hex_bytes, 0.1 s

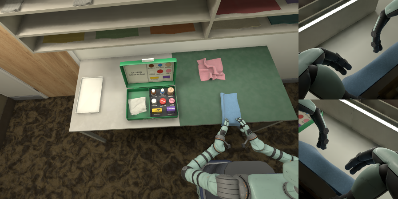R 581 1216 309, -42 54 73, -17 -84 52, 55, tips 13 5 105, 17 73 106, 4 74 105. L 491 1212 306, 36 54 76, -13 84 -53, 56, tips 13 -5 105, 18 -74 106, 3 -74 105. Base. Camera 1209, -7 92 39, 100 7 0

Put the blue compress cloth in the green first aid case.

80B7F87EA8008008004F880080080080080080080080080080B8087EA8008008004C980080080080080080080480F802800800800
